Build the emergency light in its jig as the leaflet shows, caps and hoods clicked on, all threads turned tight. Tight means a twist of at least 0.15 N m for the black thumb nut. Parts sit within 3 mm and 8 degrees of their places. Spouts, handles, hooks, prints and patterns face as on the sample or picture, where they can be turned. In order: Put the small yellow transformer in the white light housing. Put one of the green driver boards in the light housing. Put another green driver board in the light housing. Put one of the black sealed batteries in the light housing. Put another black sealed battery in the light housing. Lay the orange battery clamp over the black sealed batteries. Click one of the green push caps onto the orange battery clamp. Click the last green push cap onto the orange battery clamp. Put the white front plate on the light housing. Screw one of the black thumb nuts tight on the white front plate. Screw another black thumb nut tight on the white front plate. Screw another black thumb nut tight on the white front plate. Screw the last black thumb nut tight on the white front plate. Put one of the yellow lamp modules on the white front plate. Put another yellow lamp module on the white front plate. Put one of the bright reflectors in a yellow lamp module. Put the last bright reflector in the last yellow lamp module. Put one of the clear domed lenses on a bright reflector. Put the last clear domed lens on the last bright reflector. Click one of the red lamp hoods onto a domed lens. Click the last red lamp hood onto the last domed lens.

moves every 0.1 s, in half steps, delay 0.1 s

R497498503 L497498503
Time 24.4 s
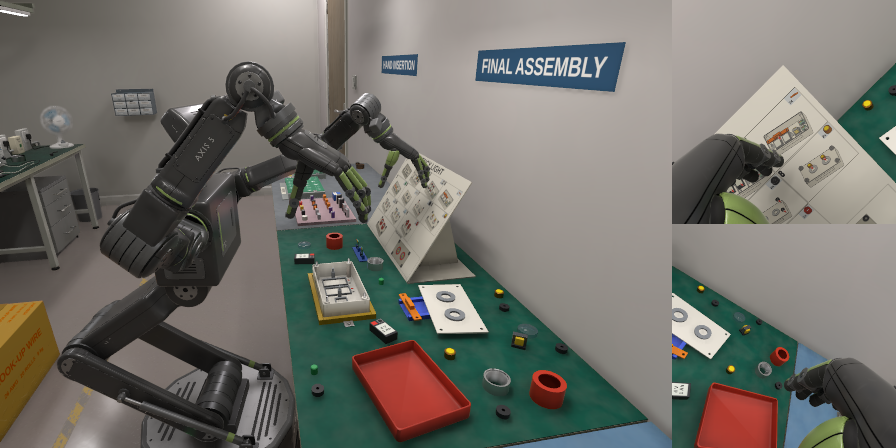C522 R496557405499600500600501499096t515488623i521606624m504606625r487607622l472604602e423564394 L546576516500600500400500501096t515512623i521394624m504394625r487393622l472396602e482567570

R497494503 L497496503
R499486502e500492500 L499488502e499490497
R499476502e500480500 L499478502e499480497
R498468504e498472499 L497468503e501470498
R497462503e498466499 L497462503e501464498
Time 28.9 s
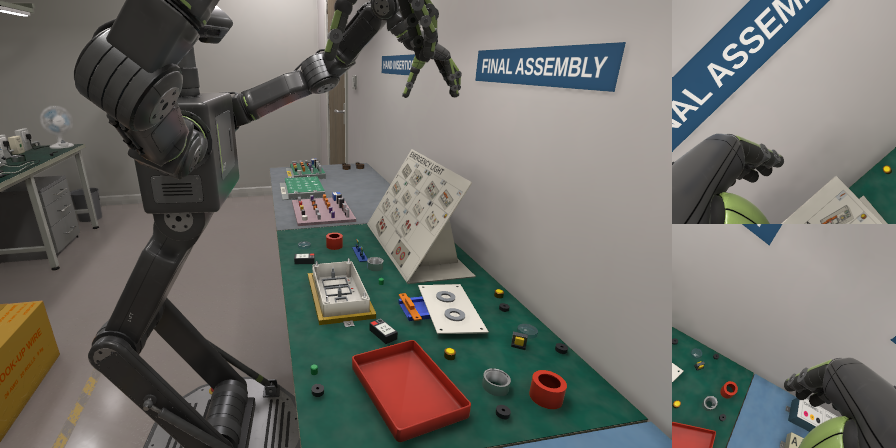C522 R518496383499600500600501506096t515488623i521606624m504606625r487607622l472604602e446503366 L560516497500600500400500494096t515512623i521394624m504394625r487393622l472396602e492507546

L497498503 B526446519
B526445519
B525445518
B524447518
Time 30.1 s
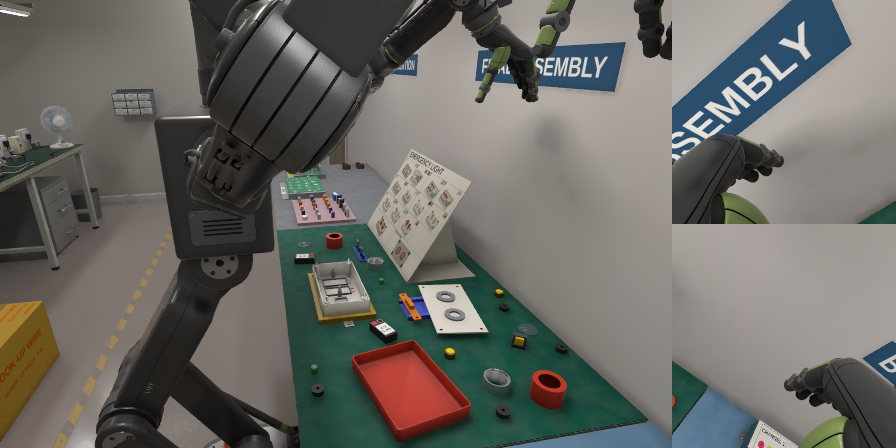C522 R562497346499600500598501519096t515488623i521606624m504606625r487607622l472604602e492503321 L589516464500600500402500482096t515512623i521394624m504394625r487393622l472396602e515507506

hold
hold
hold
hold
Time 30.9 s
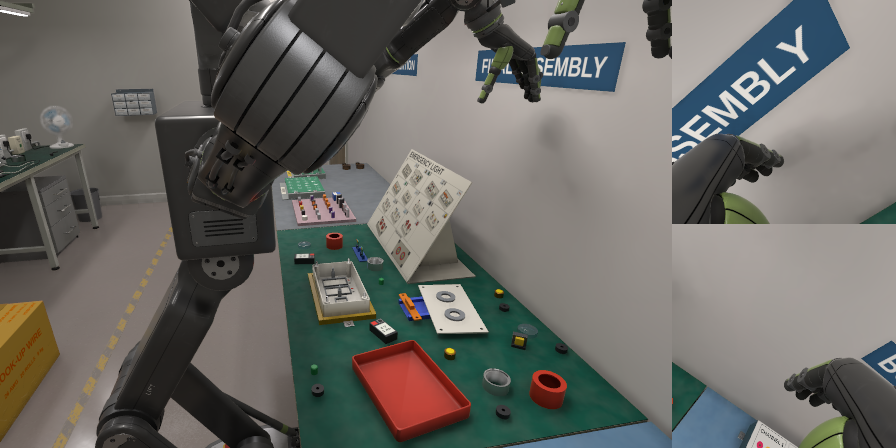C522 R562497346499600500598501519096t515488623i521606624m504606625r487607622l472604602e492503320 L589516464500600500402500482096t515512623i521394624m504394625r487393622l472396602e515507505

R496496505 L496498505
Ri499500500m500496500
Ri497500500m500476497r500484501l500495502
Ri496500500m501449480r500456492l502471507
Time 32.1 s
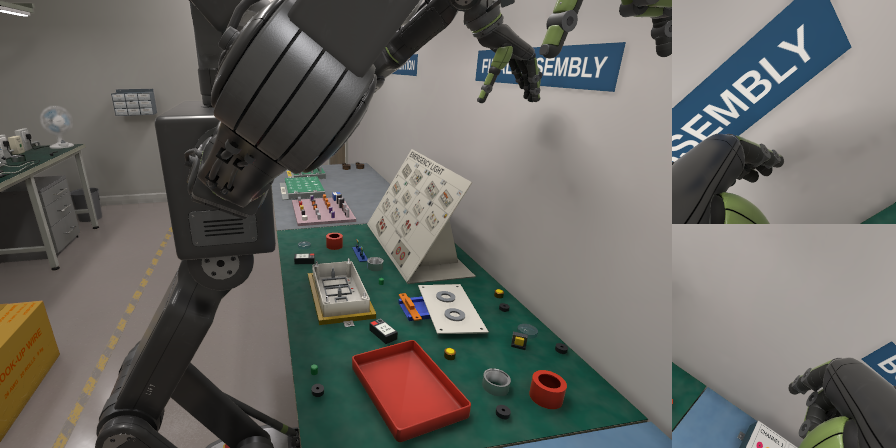C522 R562497346500600500598501519072t515488623i515605624m506544574r490539568l479539562e492503320 L589516465500600500402500482096t515512623i521394624m504394625r487393622l472396602e515507505

R499500508500498500500t500510502i500484502r500501498l500500498 L489500504500502500500
R503508519500496500500t500512502i500483502 L479508508498506499500
R508524532500492500500t500513501i500485501 L470526513495510496500
R514548543500488500500t500510500i500489500 L462550518493514495500
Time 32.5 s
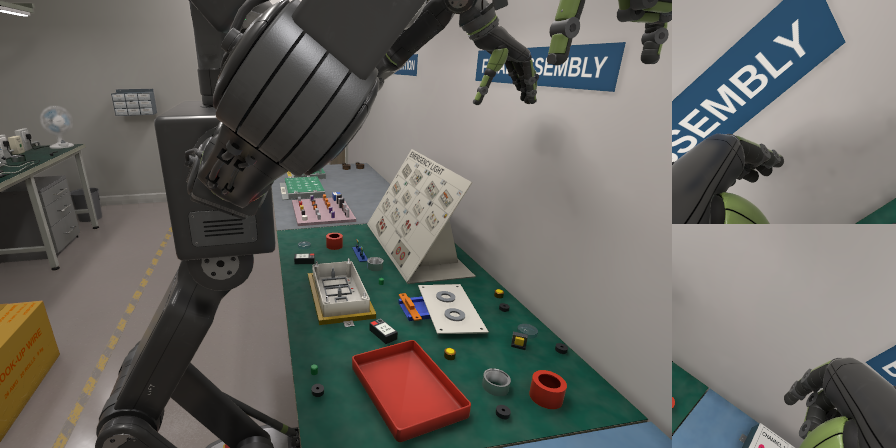C522 R563499349499600500598501522052t515499625i515589626m506544574r490540567l479539560e493504320 L585519465502600499401501486096t515512623i521394624m504394625r487393622l472396602e515510512

R519568552500484500500t500509500i500489500 L456570520493516495500
R520580554500482500500t500510500i500489500 L452582521493518495500
R521584553501482498500t500510500i500490500 L448586519493520495500
R519586552501482498500t500509500i500494500e504528491 L446588518493522495500e470574574
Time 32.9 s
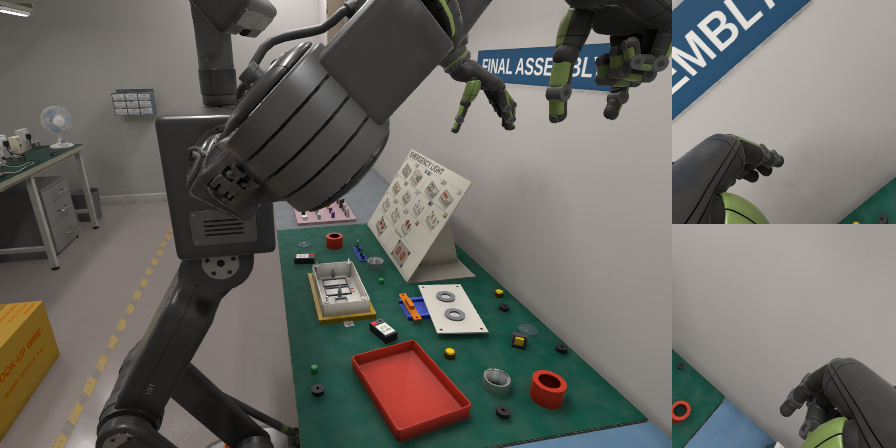C522 R568516360499600499594501534034t515511625i515576626m506544574r490540567l479539560e495512318 L576536470506600494400506499096t515512623i521394624m504394625r487393622l472396602e513527529

R518586554500482500500t500509500e504520495 L448588519494522493500
R519586556500482500500t500500499i500495499l500500499 L447588521494522493500
R521586557500482500500t501512498i502484497m500500498r500500498l500501498 L447588521494520493500
R522586555501482498500t500502499i500498499m500499500r500500499l500500499 L450586520494520493500
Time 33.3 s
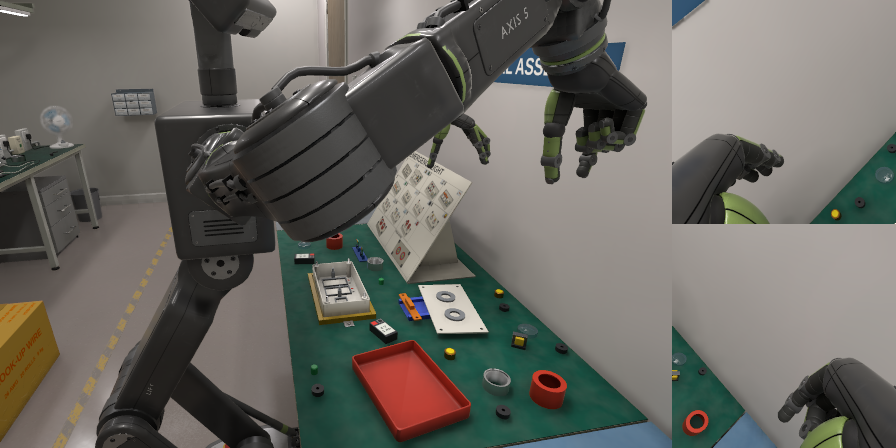C522 R573536372499600499588501547023t515518624i516568625m506544574r490540566l478539559e497516318 L566555473510599489402512514096t515512623i521394624m504394625r487393622l472396602e503542544

R520586554501482498500t501513498i501492498m500500499r500500498l501500499 L450588520494520493500
R520586554501482498500t499498501i498509502m500500501r500500501l501500501 L450588520494520493500
R520584554500484500500t499498501i499507501m500500501e530506515 L449588522494520493500
R520586554500484500500l500500501e531502518 L449588522495520491500
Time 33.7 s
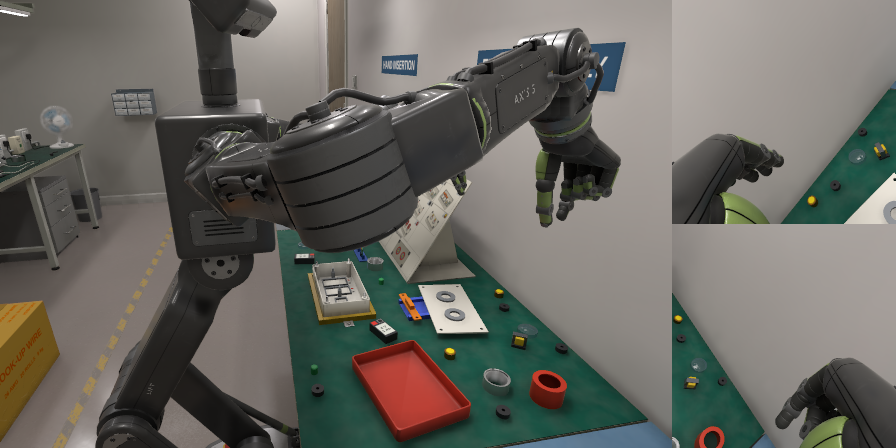C522 R578555384499600499581501558018t515523624i515570625m506544574r490540566l479539559e502519320 L555575477514598483406518528096t515512623i521394624m504394625r487393622l472396602e489556556

R520586554501482498500e536504522 L449590522495520491500
R520586554501482498500 L448590519495520491500
R523586553500482500500 L450588520496520489500
R523586553500482500500 L455582518498518490500e431510525
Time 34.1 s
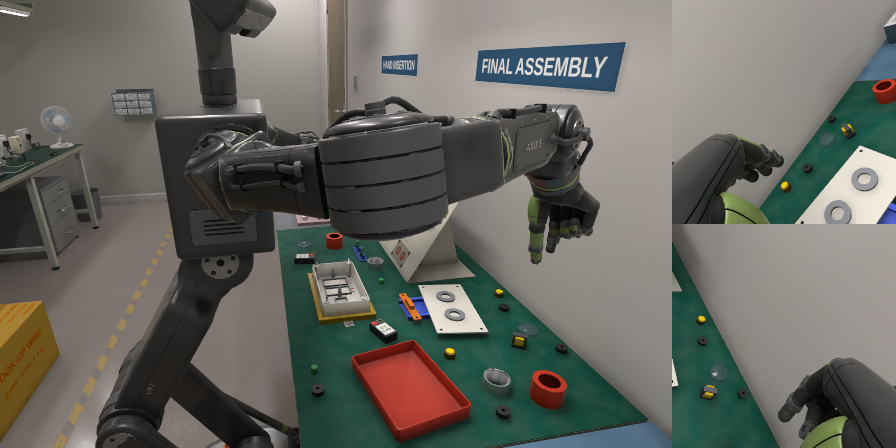C522 R582574395499600499573501569021t515521625i515572625m506543574r490540566l479539560e511521326 L545594481518596478413526541096t515512623i521394624m504394625r487393622l472396602e470563563

R522586555501482498500 L461572514497516492500
R521586553501482498500 L471558511496512494500
R521586553501482498500 L482540507498508495500
R521586553501482498500e550536552 L490518502
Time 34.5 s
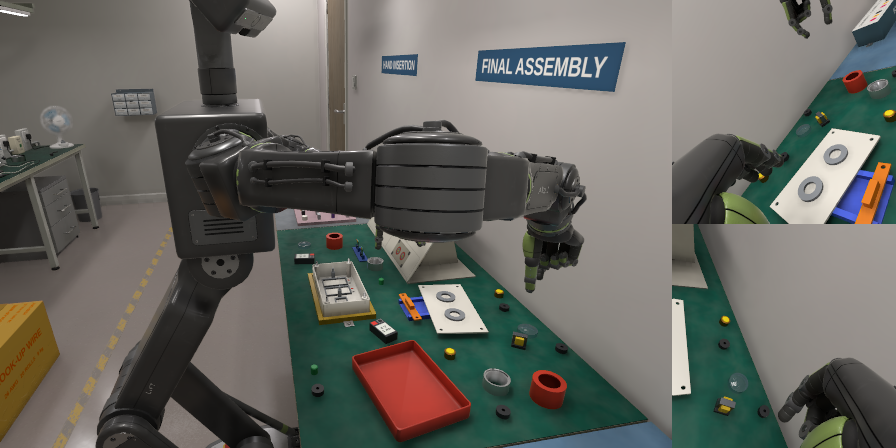C522 R587594407499600499563501578021t515521625i515572625m506543574r490540566l479539560e522527335 L539608483521594475418531549096t515512623i521394624m504394625r487393622l472396602e461564566

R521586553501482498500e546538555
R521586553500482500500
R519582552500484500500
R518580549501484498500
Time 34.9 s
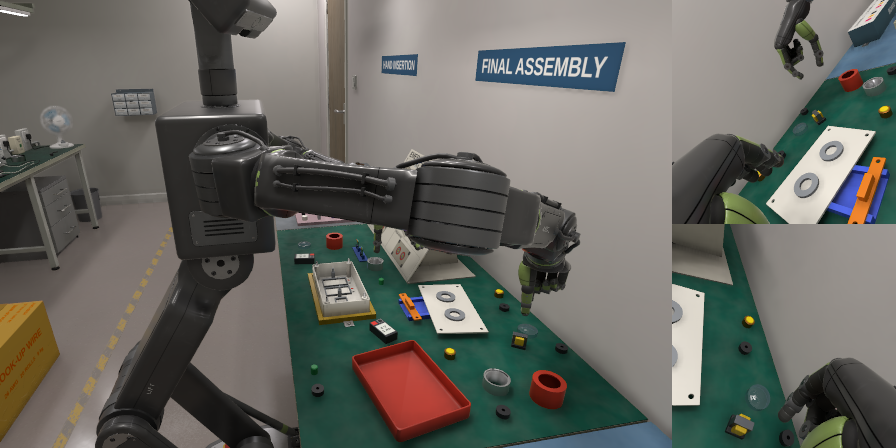C522 R592613419499600499552501586021t515521625i515572625m506543574r490540566l479539560e532537347 L539608483521594475419531549096t515512623i521394624m504394625r487393622l472396602e460565566

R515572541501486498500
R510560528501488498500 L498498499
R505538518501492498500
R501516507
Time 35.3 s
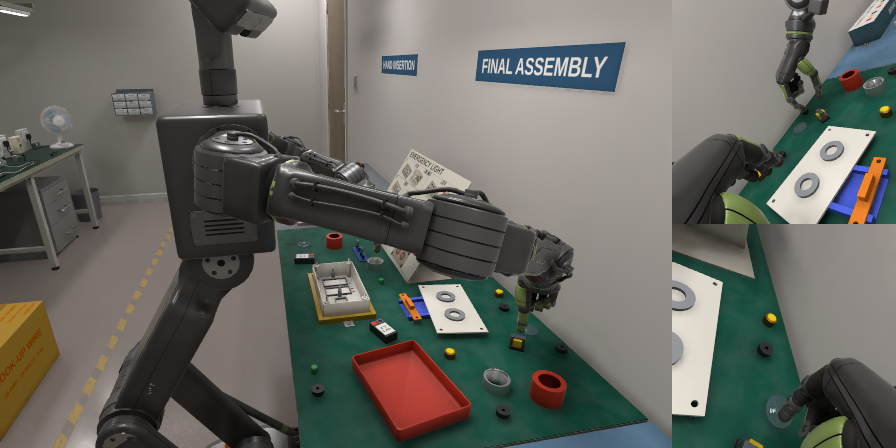C522 R595626426500600499544501590021t515521625i515572625m506543574r490540566l479539560e535548356 L539608484521594475419531549096t515512623i521394624m504394625r487393622l472396602e460565566

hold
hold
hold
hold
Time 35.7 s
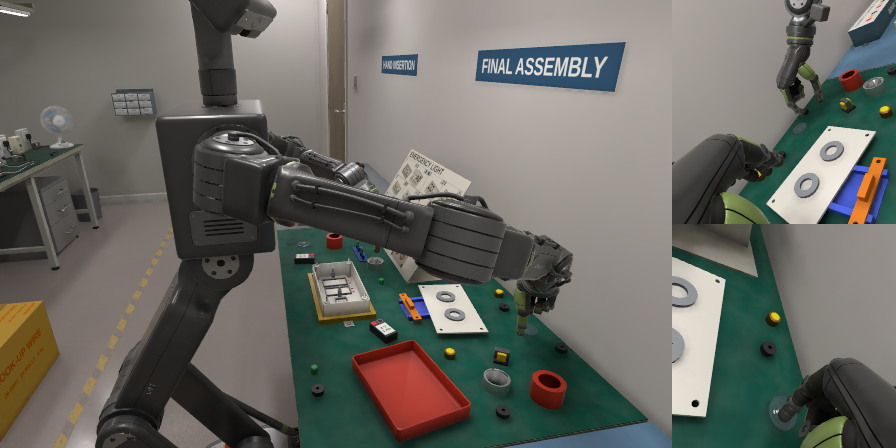C522 R595627426500600500544500590021t515521625i515572625m506543574r490540566l479539560e535549357 L539608483521594475419531549096t515512623i521394624m504394625r487393622l472396602e460565566

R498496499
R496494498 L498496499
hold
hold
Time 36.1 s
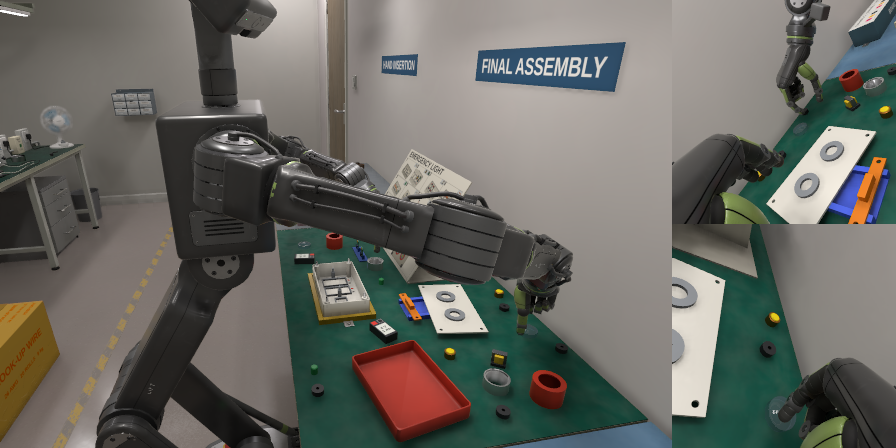C522 R595626426500600500544500590021t515521625i515572625m506543574r490540566l479539560e535548356 L539608483521594475419531549096t515512623i521394624m504394625r487393622l472396602e460565566

hold
B499503500
B494513500
B487528500
B481540500
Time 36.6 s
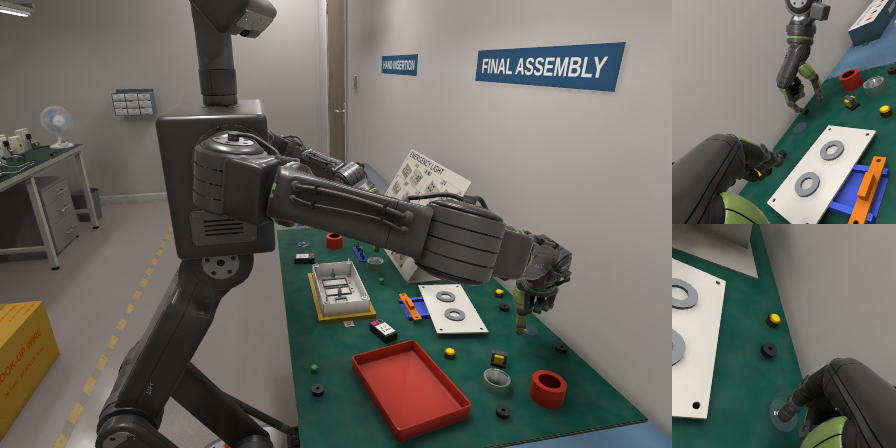C522 R594627428500600500544500590021t515521625i515572625m506543574r490540566l479539560e531548361 L538608485520595475418530549096t515512623i521394624m504394625r487393622l472396602e457565571

B478547500
B478547500
B481540500
B487528500
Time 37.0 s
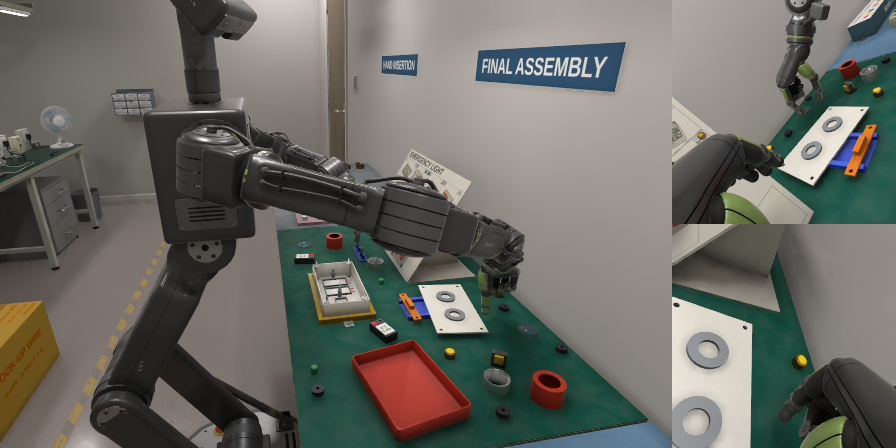C522 R579625448501600499543500590021t515521625i515572625m506543574r490540566l479539560e519548379 L523608505521594474419532549096t515512623i521394624m504394625r487393622l472396602e444565589

R507504488 B495512499
hold
hold
hold
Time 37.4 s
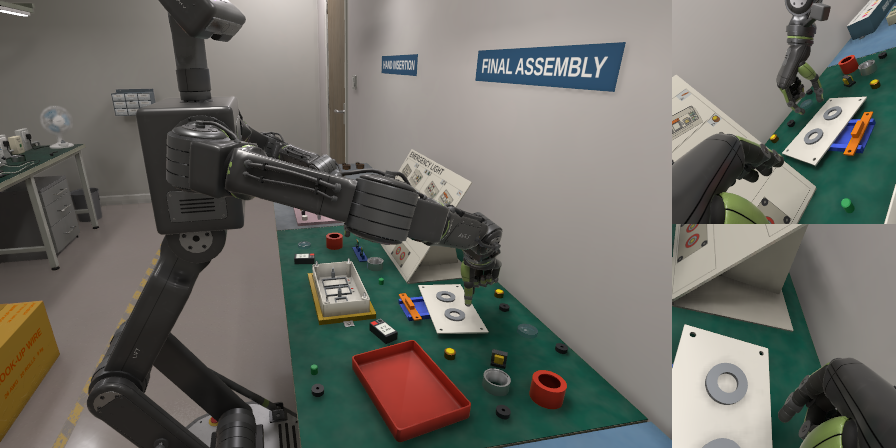C522 R577626450500600500544500590021t515521625i515572625m506543574r490540566l479539560e517549381 L521608508521594475419531549096t515512623i521394624m504394625r487393622l472396602e444565591

L492498508500500500500
hold
hold
hold
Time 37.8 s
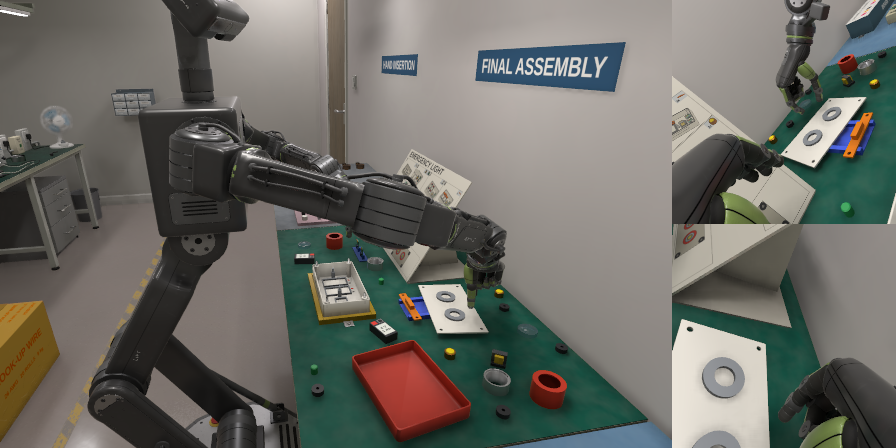C522 R577626451500600500544500590021t515521625i515572625m506543574r490540566l479539560e517548381 L521608509521595475419531549096t515512623i521394624m504394625r487393622l472396602e443564591

hold
L500498496
R497496497
R497488486500498500500 L494498499
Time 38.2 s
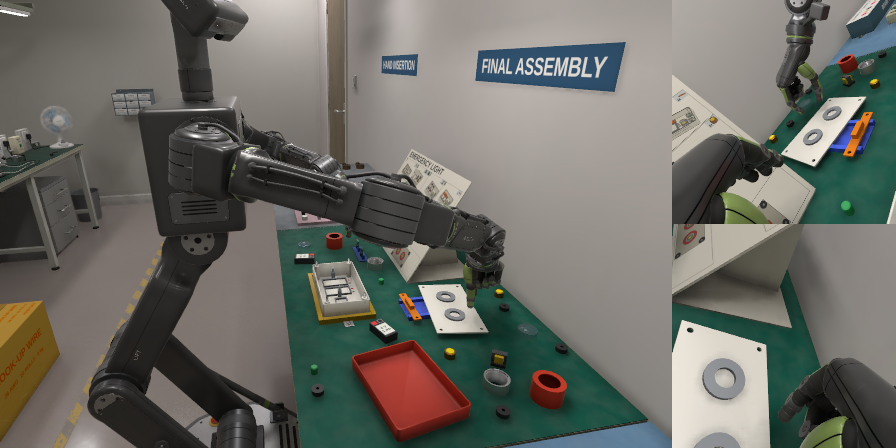C522 R577626450500600500544500590021t515521625i515572625m506543574r490540566l479539560e517548381 L521608508520595475419531549096t515512623i521394624m504394625r487393622l472396602e443565591

R500480470 L489498500
R502482444500496500500
R504490421500494500500
R505498402500492500500
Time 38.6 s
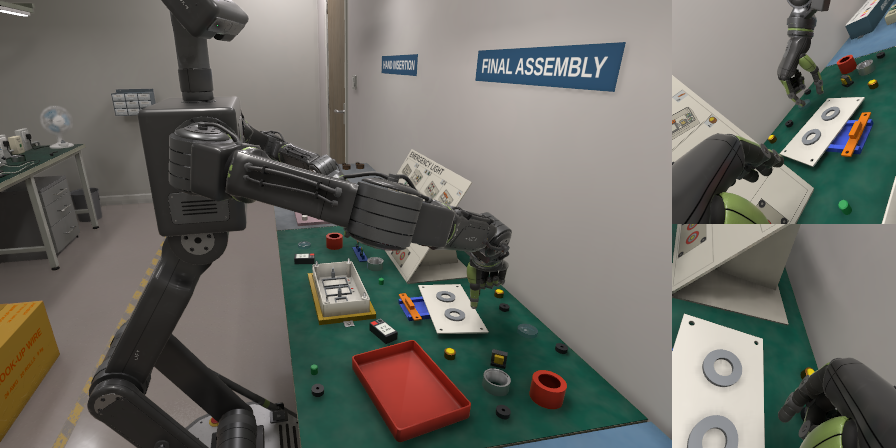C522 R578623442500600499542501591021t515521625i515572625m506543574r490540566l479539560e514549374 L520608509520595475419531549096t515512623i521394624m504394625r487393622l472396602e442565591

R505502398502492501500e476510464
R503506401502494501500
R504506410500494500500
R501510426499494502500
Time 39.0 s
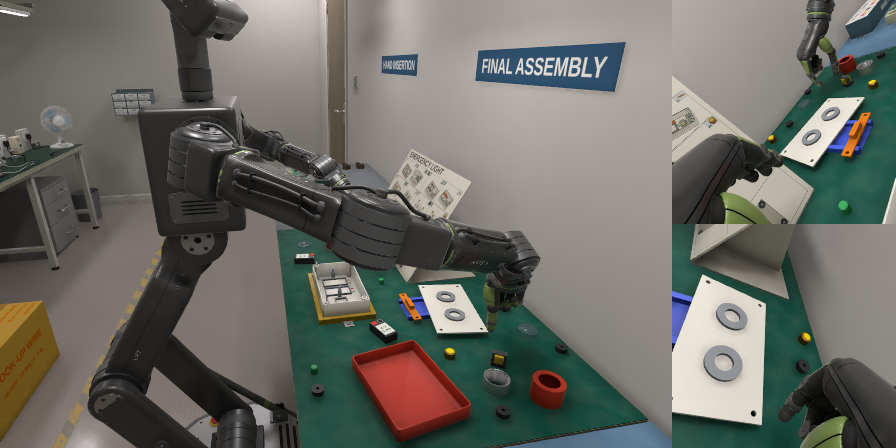C522 R579624421500600500537500593021t515521625i515572625m506543574r490540566l479539560e509551367 L520608508520595475419531549096t515512623i521394624m504394625r487393622l472396602e442564591

R501512446499496502500
R499510471 L497498501
hold
R498498499
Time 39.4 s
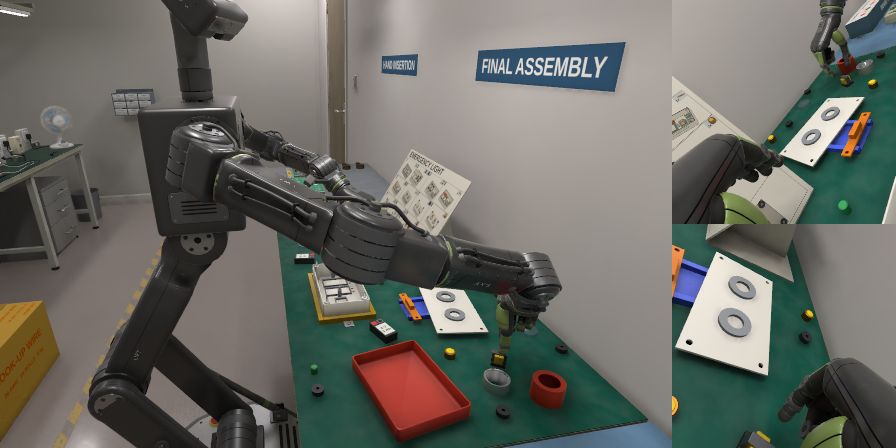C522 R580627411499600500535500594021t515521625i515572625m506543574r490540566l479539560e508553366 L520608508520595475419531549096t515512623i521394624m504394625r487393622l472396602e442564591

hold
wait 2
R497498503
L497498501
hold
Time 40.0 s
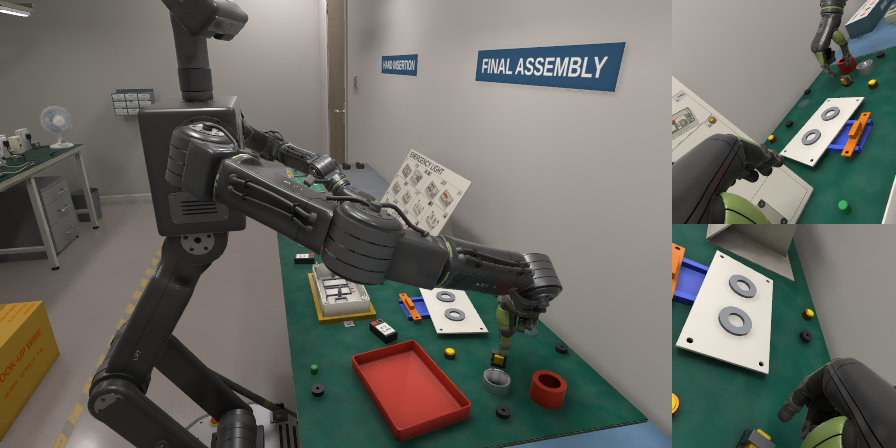C522 R580627411499600500535500594021t515521625i515572625m506543574r490540566l479539560e508553366 L520608508520595475419531549096t515512623i521394624m504394625r487393622l472396602e442564591

hold
R497508501501502498500
R496518500501506498500
R496526500500506500500
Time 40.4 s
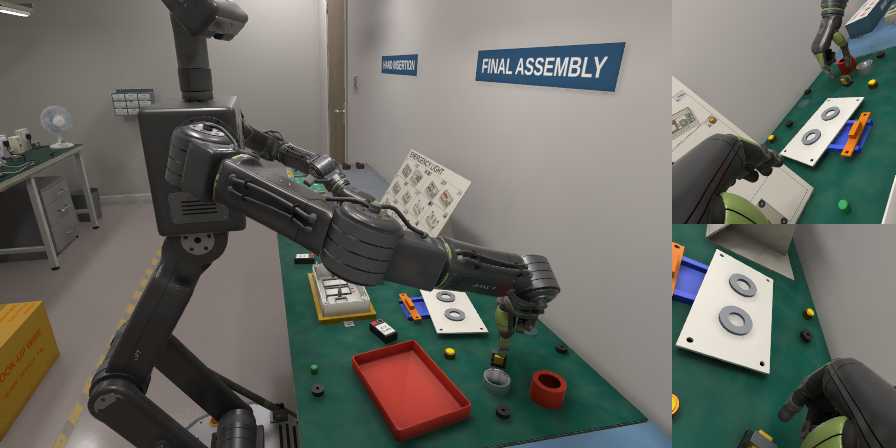C522 R580629411500600500536500593021t515521625i515572625m506543574r490540566l479539560e507554366 L520608508520595475419531549096t515512623i521394624m504394625r487393622l472396602e442564591

R497526501500504500500
R497524501 L497498501
R498518499
R498508499
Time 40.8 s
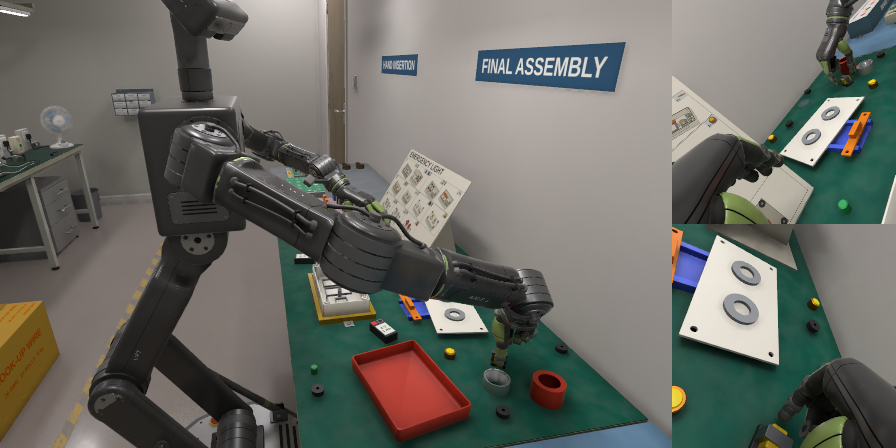C522 R580635411500600500538500592021t515521625i515572625m506543574r490540566l479539560e507557368 L520608509520595475419531549096t515512623i521394624m504394625r487393622l472396602e442564591

hold
hold
R497498501t500506500i500496500
R497500501
Rt500506500i500496500
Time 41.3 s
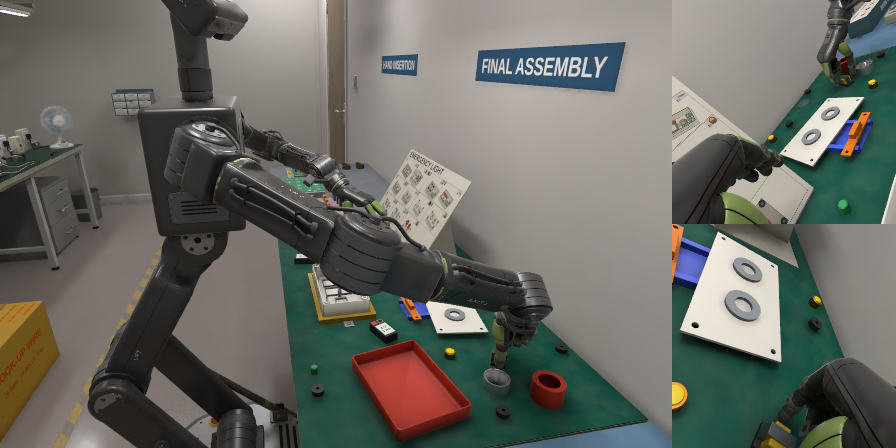C522 R580635411500600500538500592016t515525625i515570625m506543574r490540566l479539560e507558368 L520608509520595475419531549096t515512623i521394624m504394625r487393622l472396602e442564591

Rt500505500i500496500
Rt500504500i500496500
Rt500504500i500496500
Rt500504500i500496500
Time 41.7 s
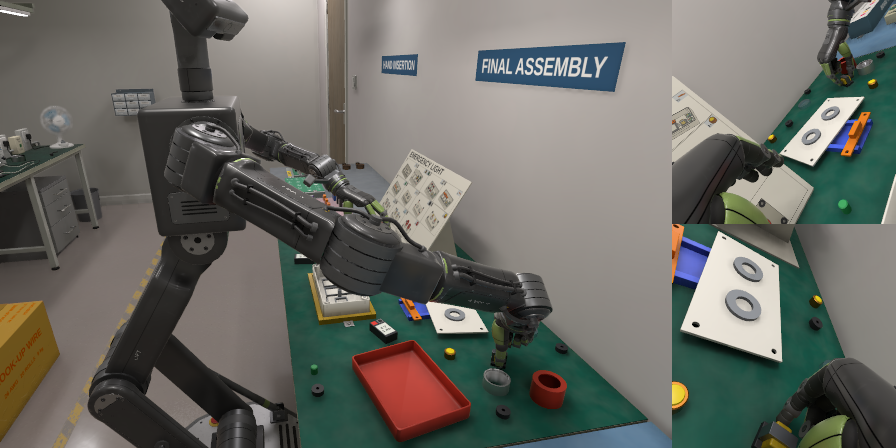C522 R580635411500600500538500592009t515530625i516566625m506543574r490540566l479539560e507558368 L520608509520595475419531549096t515512623i521394624m504394625r487393622l472396602e442564591

Rt500501500i499500500
Rt500504499i500496499m500500499r500500499l500500499 Li498500500m500512501r500507501l500501500
Rm500500497r500500497l500500497 Li496500500m500543488r500533498l502518507
Rt500505499i500494499 Li495500500m501558464r502561474l505549500
Rt500505499m500500497r500500497l501500497 Lm502544455r502555453l507562474
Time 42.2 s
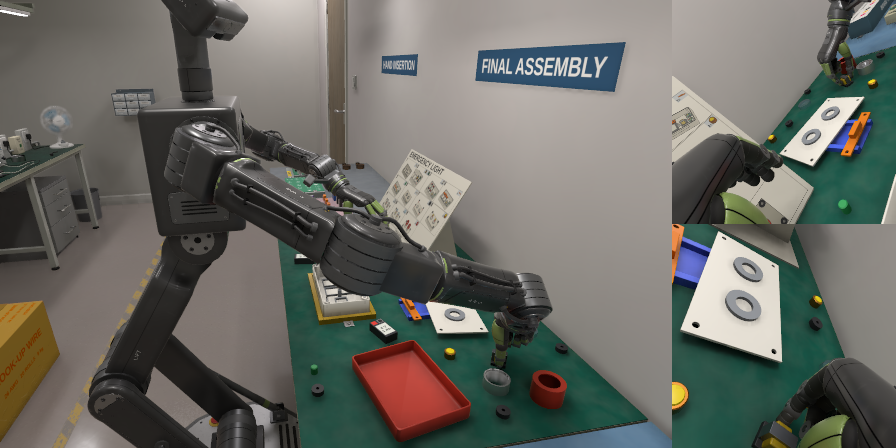C522 R580635411500600500538500592008t515531625i515565625m506543572r490540564l478539558e507558368 L520608509520595475419531549088t515512623i518395624m504424621r487415622l473406607e442564591

Rm500500497r500501498l501501498 Li498500500m502520465r504531452l505544455
Ri501496499r500501498 Lm501505485r502506471l503515461
Rm500500498r500501498 Lm500502493r500501488l501501480
Lm500501495r500500495l501500493
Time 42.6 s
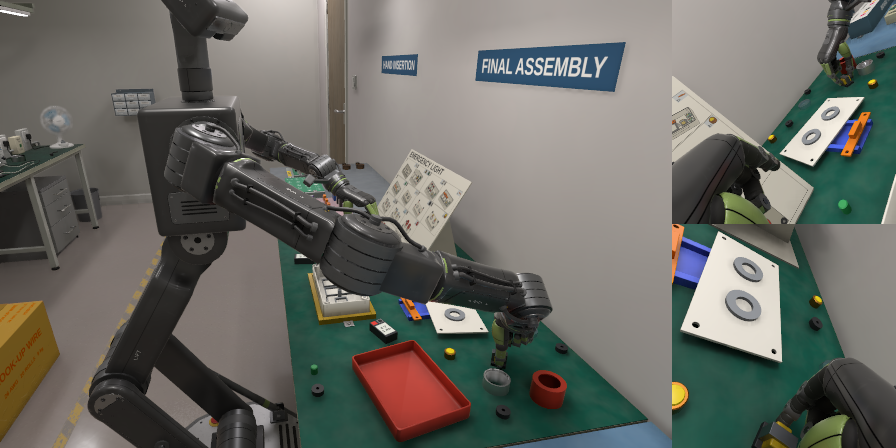C522 R580635411500600500538500592008t515531625i515565626m506544569r490541562l479540555e507558368 L520608509520595475419531549072t515512623i516395624m506456579r490460570l478461565e442564591

Rt501507498i501494498 Lr500500497l501500496
R497490503500502500500t501512496i501489497m500500499l500500499 Lt500490501i500510501
R491476507500506500500t501514495i501487496m500500497r500501498l500500498e497476486 Lt500488501i500511501
R476464516500512500500t501513496i502487496r500501497 Lt500486501i500514501
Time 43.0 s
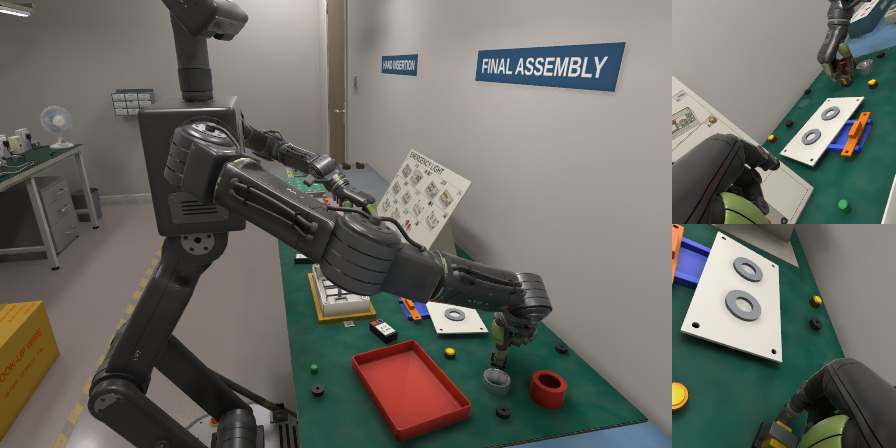C522 R579634412499600500539500592007t515532624i515565625m506544568r490541561l479540555e507556366 L520608509520595475419531549063t515507624i515401625m506457574r490460566l479461560e442564591

R454462530498518499500m500500497l500501498 Lt500488500i500513500
R437468545498522499500m500501498r500501497l500501498 Lt500487500i500513500
R429474552500524500500m500501498 Lt500487500i500512500
R429478554502526501500 Lt500488500i500512500
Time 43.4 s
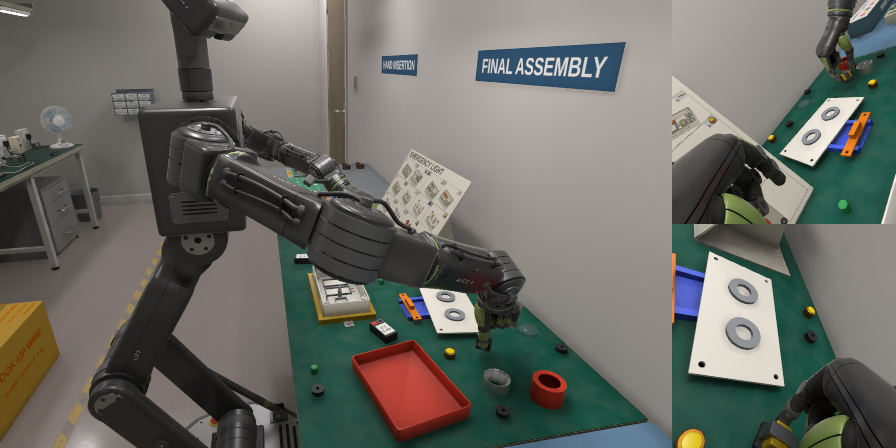C522 R569628418500600499551501586007t515532624i516565625m506544564r490542557l478541552e502546358 L520608508520595475419531549039t515491624i516417625m506457574r490460566l479461560e442564591

R432482551502524501500 Lt500490500i500512500
R436482548499524502500 Lt500491500i500512500
R430482551499524502500 Lt500491500i500511500
R424480554500526500500 Lt500491500i499505500
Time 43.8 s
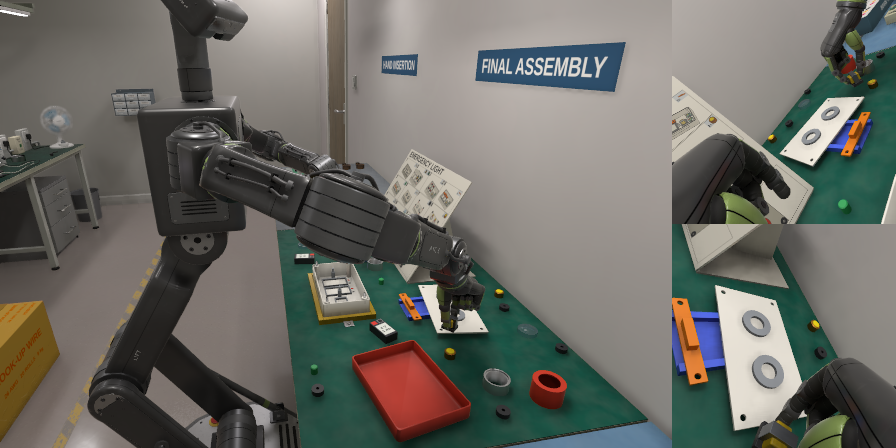C522 R554624429499600499565501576007t515532624i516565625m506545564r490543556l478541552e500540355 L520608509520595475419531549019t515478624i516432625m506457574r490460566l479461560e442564591

R423478558500530500500 Lt500495500
R422478560500530500500 Lt501490498i502512497m500499499r500500499l500500499
R421478562501530498500 Lt500497500i500502500m500499500r499500500l500501500
R422478560501530498500 Lt501489497i502510497m500500499r500500499l500500499
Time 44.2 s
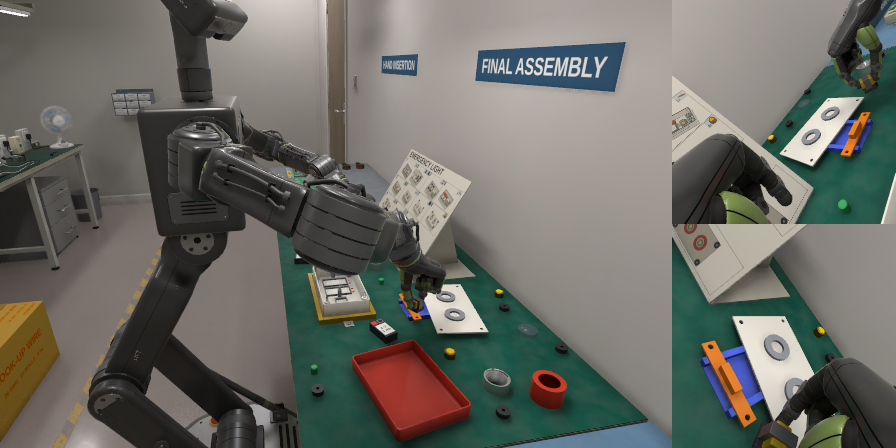C522 R537620442499600499580501560007t515532624i516565625m506545564r490543556l478541552e502546357 L520608509520595475419531549005t516469624i516441624m506456573r490460566l479461559e442564591

R420478559502528501500 Lt499503501i499496501m500500501r500500501l500500501
R420478559500528500500 Lt499502501i499496501
R420480559500528500500
R417484560500528500500e552540607
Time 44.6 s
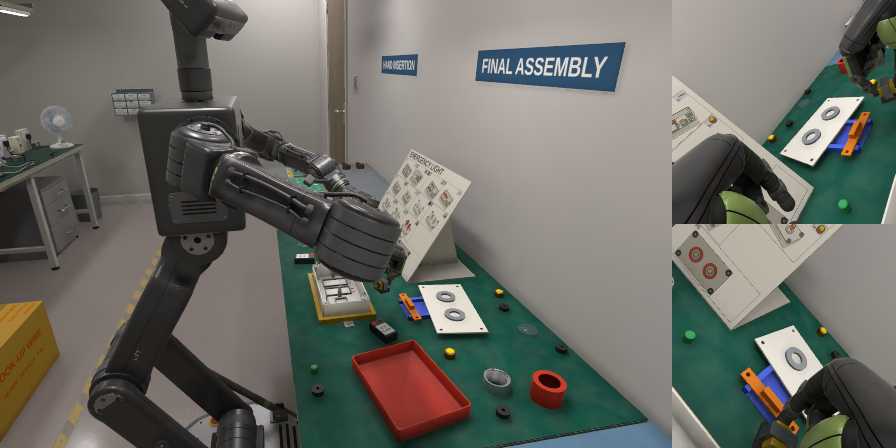C522 R520615454500600500591500542007t515532624i516565625m506545564r490543556l478541552e510555371 L520608509520595475419531549006t515468624i516439625m506456574r490460566l479461560e442564591

R422498555499528502500
R429516548497526501500
R451530533498522499500
R473540517500518500500
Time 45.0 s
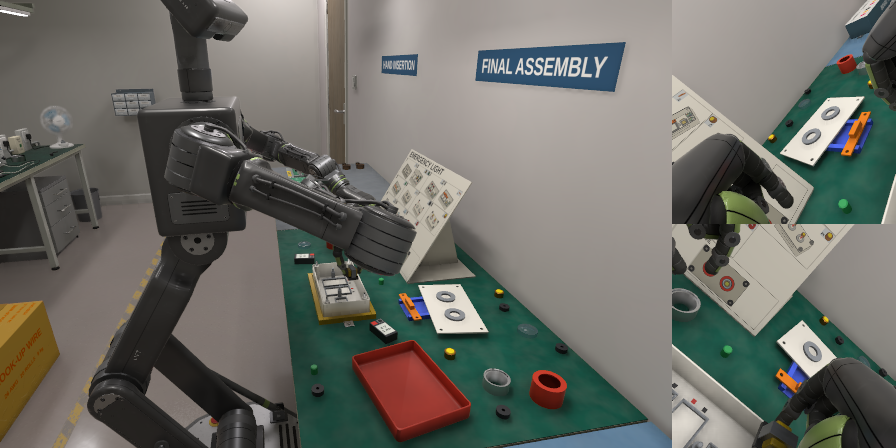C522 R505617466499600500597501524007t515532624i516565625m506545564r490543556l478541552e516566393 L520608509520595475419531549007t515469625i515438625m506456574r490460566l479461560e442564591

R489532504500512500500
R497514497
hold
hold
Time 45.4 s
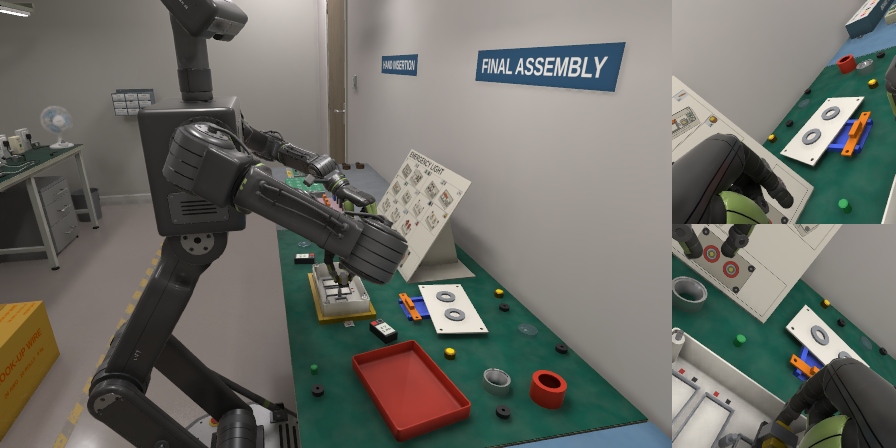C522 R503622467499600499599501517007t515532624i516565625m506545564r490543556l478541552e514570396 L520608509520595475419531549007t515469625i515438625m506456574r490460566l479461560e442564591

hold
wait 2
R500500496
L500498496
hold
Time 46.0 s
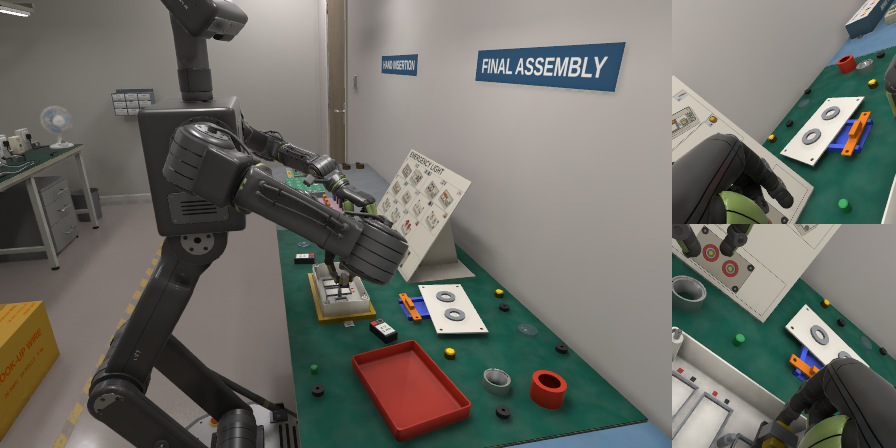C522 R503622467499600499599501517007t515532624i516565625m506545564r490543556l478541552e514570395 L520608509520595475419531549007t515469625i515438625m506456574r490460566l479461560e442564591

hold
R496500498
R492510499501500498500
R490522498
R493532497501500498500e495512502 L496498498
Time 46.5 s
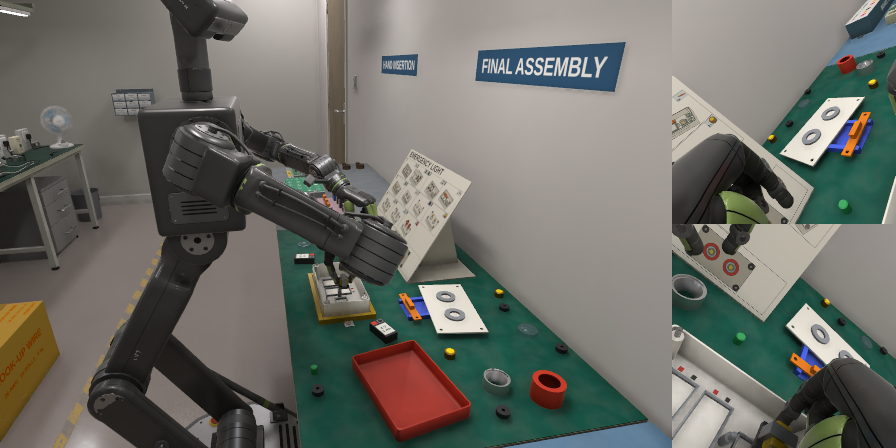C522 R502624467500600500599500517007t515532624i516565625m506545564r490543556l478541552e514572395 L520608509520595475419531549007t515469625i515438625m506456574r490460566l479461560e442565591

R494536498e495510502
R496532498
R498526499
R499522497 L499498497
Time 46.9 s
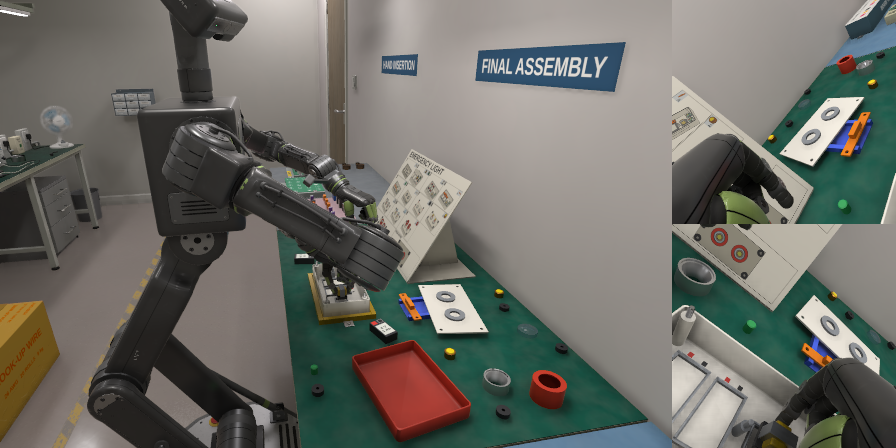C522 R501631467500600500599500517007t515532624i516565625m506545564r490543556l478541552e512574395 L520608509520595475419531549007t515469625i515438625m506456574r490460566l479461560e442564591

R499516497t502512496m500501499r499501499l500501499
hold
hold
hold
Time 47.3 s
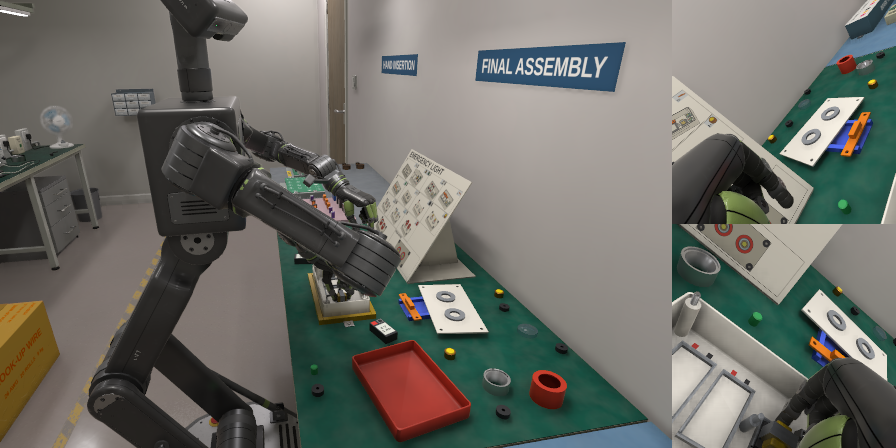C522 R501634467501600500599500517008t515532624i516564625m506545563r490543556l478542551e512575395 L520608509520595475419531549007t515469625i515438625m506456574r490460566l479461560e442564591

Rt501506499i501494499 L499492508498494504500
Rt499500500i500500501 L498490521497486507500
R498496499t500498500i500502500 L497498538496480509500
Rt500496500i500504500 L496510550493476512500
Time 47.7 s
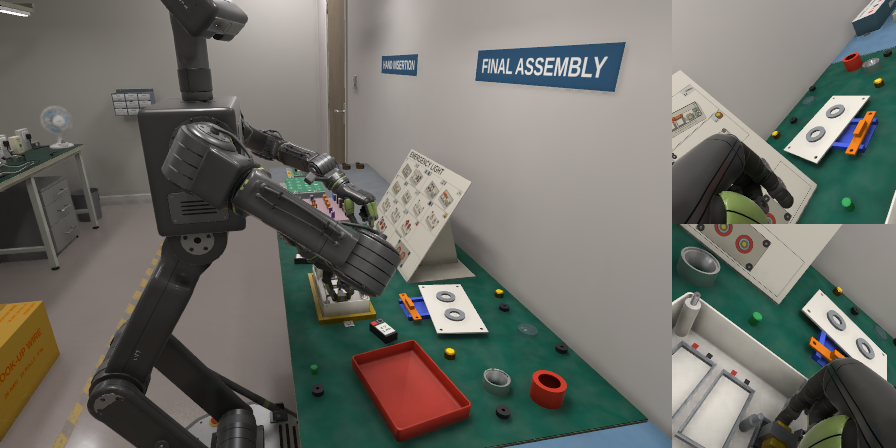C522 R501634467500600500599500517009t515531624i516566626m506546563r490543556l478542551e512575395 L520607512519595474414529543007t515469625i515438625m506456574r490460566l479461560e440563593

Rt500493500i500505499m500499503r500499502l500499502 L495520561492472514500
R499494497i499505500m500498507r501496504l500499503 L496524564493470517500
R499480497i499502500m500498507r500499505l501498506 L496526566495468517500
R499462497m500499507r500499503l501499503 L496528566495468517500
